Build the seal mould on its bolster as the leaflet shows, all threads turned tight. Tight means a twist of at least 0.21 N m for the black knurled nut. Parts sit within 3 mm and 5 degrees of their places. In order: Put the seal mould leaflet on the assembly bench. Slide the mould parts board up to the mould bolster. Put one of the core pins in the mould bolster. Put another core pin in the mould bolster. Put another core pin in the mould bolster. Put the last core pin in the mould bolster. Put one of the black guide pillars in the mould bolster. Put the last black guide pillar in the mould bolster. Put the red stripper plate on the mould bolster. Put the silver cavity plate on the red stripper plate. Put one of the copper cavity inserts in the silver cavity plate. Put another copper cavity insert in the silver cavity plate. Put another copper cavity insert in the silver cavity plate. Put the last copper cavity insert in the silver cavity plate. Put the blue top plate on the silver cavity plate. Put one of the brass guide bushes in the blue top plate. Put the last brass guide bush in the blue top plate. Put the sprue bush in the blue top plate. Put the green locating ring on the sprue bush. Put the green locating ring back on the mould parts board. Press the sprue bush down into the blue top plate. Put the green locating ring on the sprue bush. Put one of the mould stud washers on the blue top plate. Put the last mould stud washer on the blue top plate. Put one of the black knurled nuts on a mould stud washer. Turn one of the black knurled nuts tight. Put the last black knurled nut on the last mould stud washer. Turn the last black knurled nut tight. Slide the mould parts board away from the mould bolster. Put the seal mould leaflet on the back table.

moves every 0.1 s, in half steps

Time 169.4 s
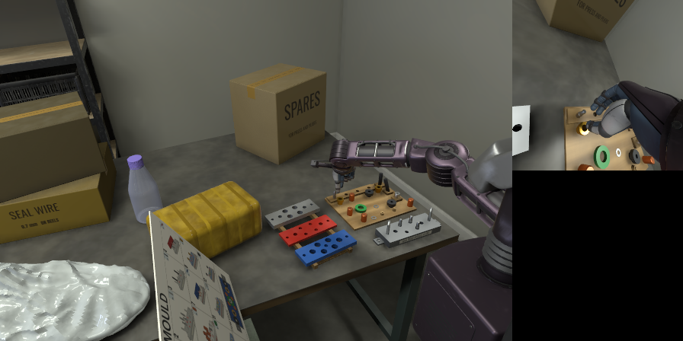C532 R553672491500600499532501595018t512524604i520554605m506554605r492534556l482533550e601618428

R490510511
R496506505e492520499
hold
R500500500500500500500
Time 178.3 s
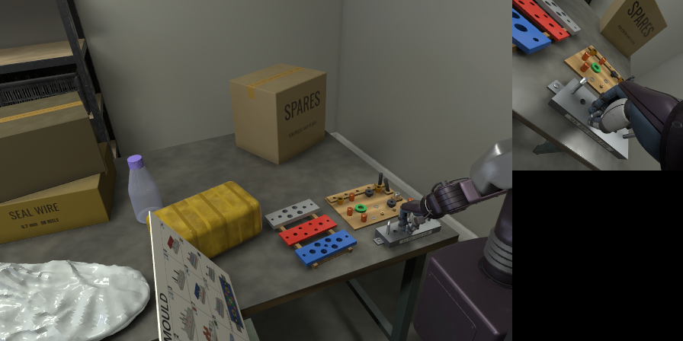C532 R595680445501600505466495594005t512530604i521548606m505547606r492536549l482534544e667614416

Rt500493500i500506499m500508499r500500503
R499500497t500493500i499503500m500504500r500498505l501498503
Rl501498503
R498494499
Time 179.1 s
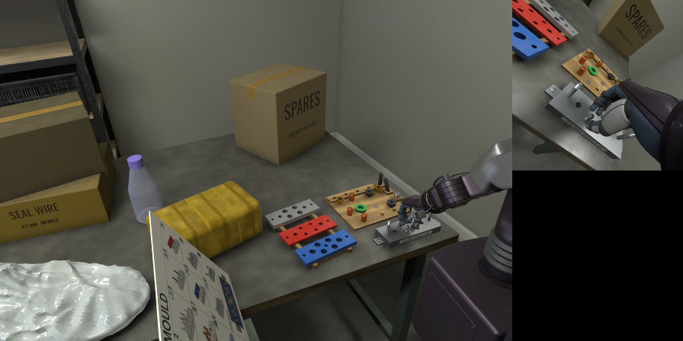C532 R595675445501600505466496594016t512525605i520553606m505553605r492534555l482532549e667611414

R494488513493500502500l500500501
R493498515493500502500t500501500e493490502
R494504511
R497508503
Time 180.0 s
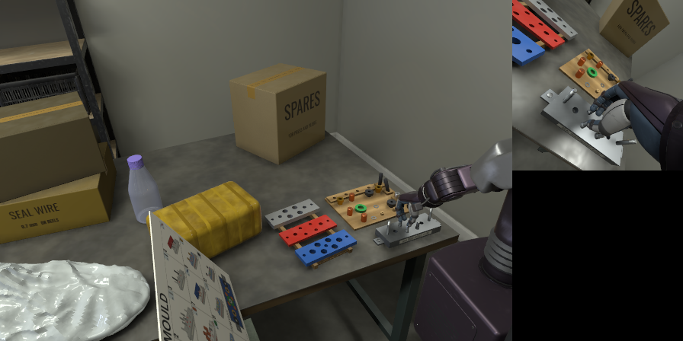C532 R594675448500600500466500594014t512526604i520553606m505552605r492534555l482532549e666610415

R498492499
R498492499
R499494497
hold
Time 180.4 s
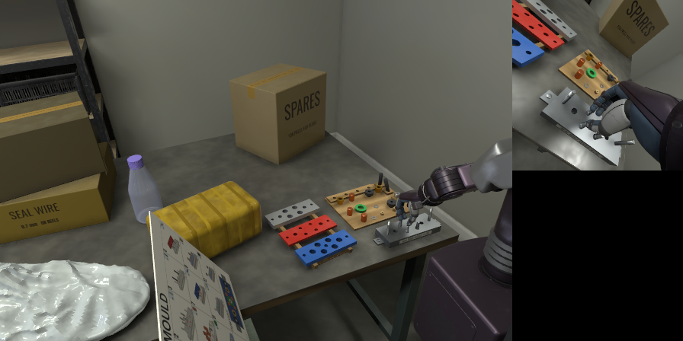C532 R594673448500600500466500594014t513526604i520553606m505552605r492534555l482532549e666609415

hold
hold
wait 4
R498480512498498499500
R499466529497496497500i500501500m500501500
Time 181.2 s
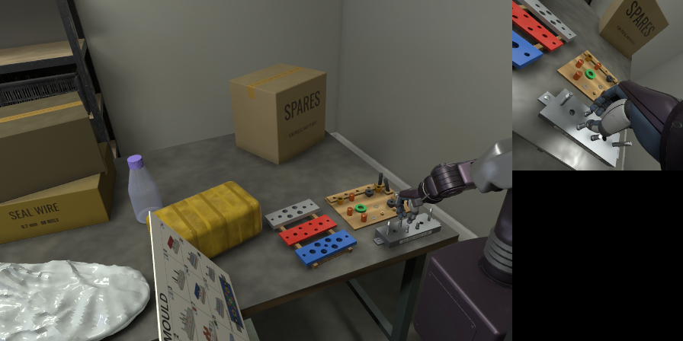C532 R594672449500600500465500594014t513526604i520553606m505552605r492534555l482532549e666608414

R499470565494488492500
R499484597492480487500t500499500i500502500m500502500
R499494616491478484500
R499496618491478484500t500498500m500502500e437500536
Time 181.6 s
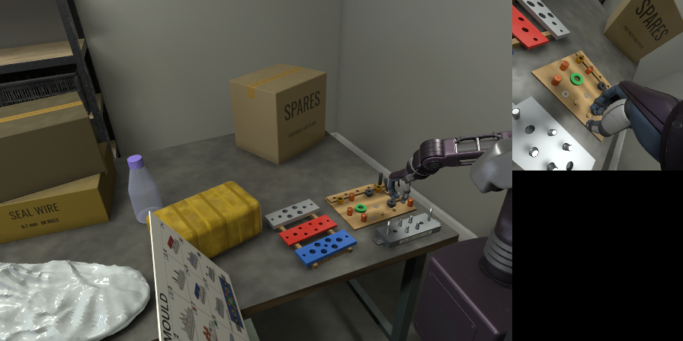C532 R594668469510599493454511588017t513525604i520554606m505554605r492534555l482532549e660606418

R499496618492478485500i500501500e428510539
R499496616492478485500t500498500i500501500e418526542
R499498609492480487500i500501500m500501500e410538542
R499500597492480487500
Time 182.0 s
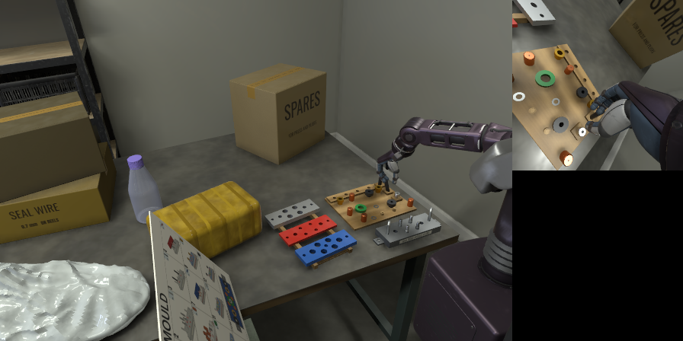C532 R595667493521597489443522579020t513523604i520555606m505556605r492534555l482532549e643611426

R499506567495486490500
R498512537497492495500
R499510516501496498500
R500506506
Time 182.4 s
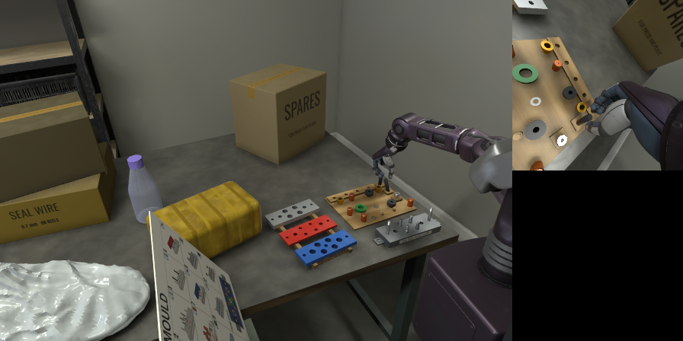C532 R595669500525596488439525575021t513523604i520556606m505556605r492534555l482532549e630617430

hold
R498500499
hold
hold
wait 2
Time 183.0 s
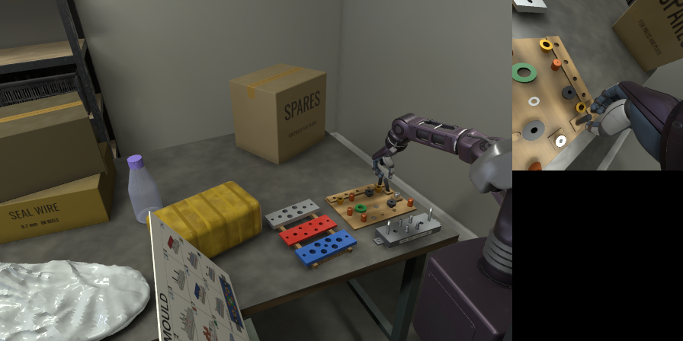C532 R595670501525596488439525575021t513523604i520556606m505556605r492534555l482532549e629618430

hold
R501512496
R504524495499500497500
R504526493
R504518495
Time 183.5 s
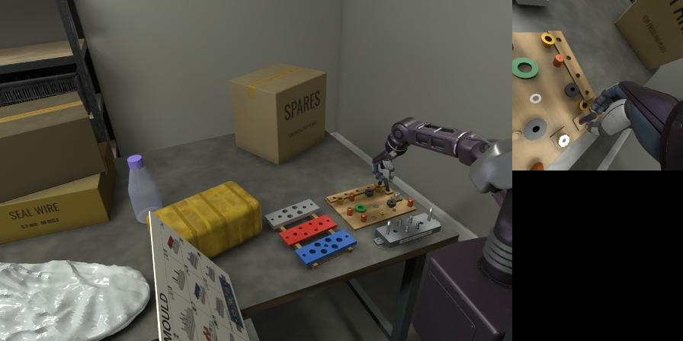C532 R595673500526596488439526575021t513523604i520556606m505556605r492534555l482532549e630619431

R503510497
hold
R499500497
Rt500505500i500494500m500495500
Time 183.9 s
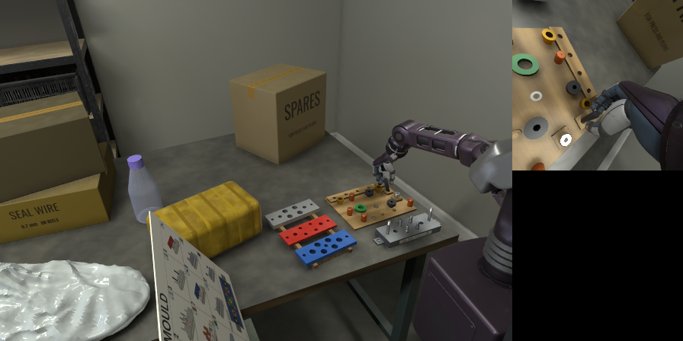C532 R596675500526596488439526575021t513523604i520556606m505556605r492534555l482532549e631620431

hold
Rt500505500i500494500m500495500
Rt500505500i500494500m500495500
Rt500504500i500494500m500495500
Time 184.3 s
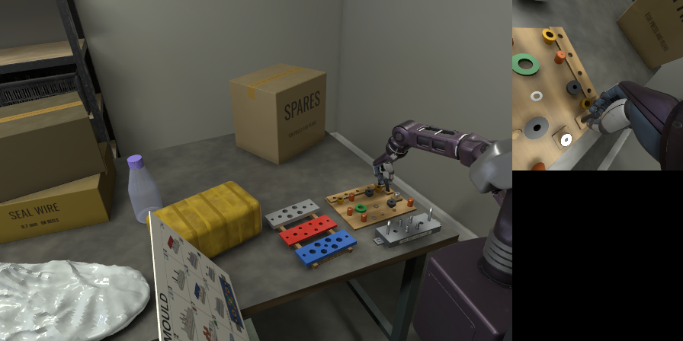C532 R596675500526596488439526575009t513528605i520549606m505550605r492534555l482532549e631620431

Rt500505500i500493500m500495500
Rt500503499i499497499m500499499
Rt501508497i499497498m500497498r500500499l500501499
Rt501510497i499497498r500500497l501500498
